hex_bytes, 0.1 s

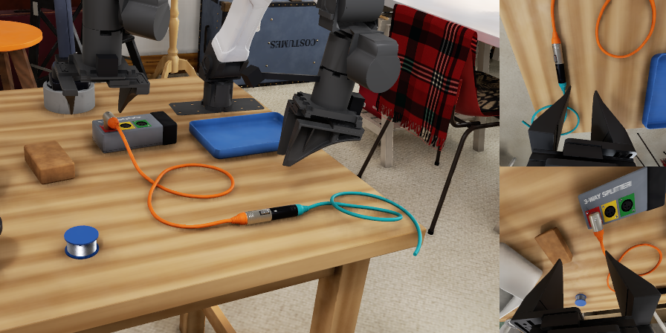R -217 380 931, -4 100 1, 92 3 38, 75. L 91 401 853, -15 99 -7, -15 4 99, 40. Camera 484, 4 45 89, 100 -9 0

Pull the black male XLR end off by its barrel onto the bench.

80080080080080080000080274B858813818722777
